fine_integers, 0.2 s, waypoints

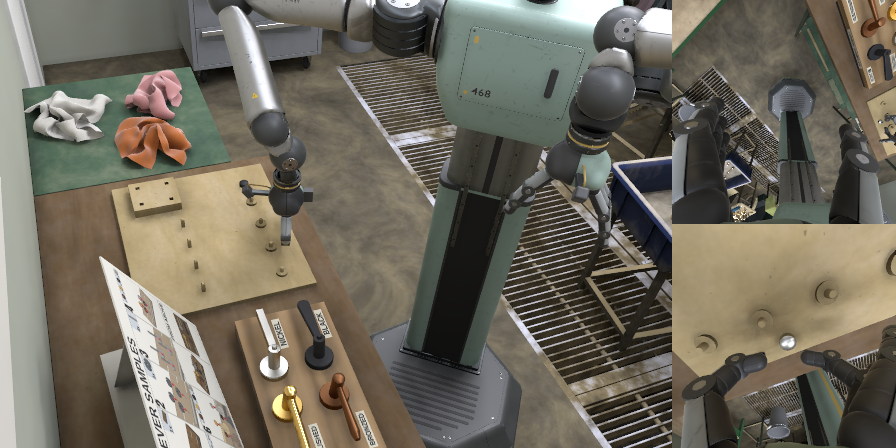R 205 -413 46, -6 -3 -100, -93 -36 6, 34, tips 0 -27 129, 23 102 129, 0 25 131, -23 101 131. L 394 116 428, 0 0 -100, 0 -100 0, 126, tips 0 76 145, 23 -74 147, 0 -74 147, -23 -74 147. Base. Camera 1307 -10 1160, -71 -18 -68, -31 95 6
20536,-41332,4605,25426,-17511,-481,3448,0,-2700,12879,2303,10241,12902,0,2518,13080,-2303,10065,13096,39351,11590,42819,-31407,-4,28,12610,0,7575,14486,2303,-7408,14653,0,-7408,14653,-2303,-7408,14653,0,0,0

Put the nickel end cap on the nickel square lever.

20004,-41705,4015,25408,-17537,-475,3438,0,-2688,12887,2303,10246,12896,0,2509,13089,-2303,10361,12802,39422,11598,42783,-31411,-5,46,12610,0,7575,14486,2303,-7408,14653,0,-7408,14653,-2303,-7408,14653,-5,-1,0
